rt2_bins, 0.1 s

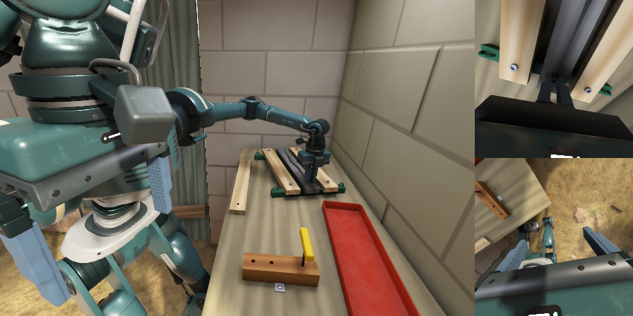R 320 -252 1161, 0 0 -100, 0 -100 0, 110. L 436 453 885, -1 1 -100, 79 61 0, 12. Base. Camera 496 -360 1322, -38 83 -41, 91 42 0

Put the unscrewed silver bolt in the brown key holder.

0 128 128 128 128 128 128 0 128 128 128 128 127 173 255 128 128 128
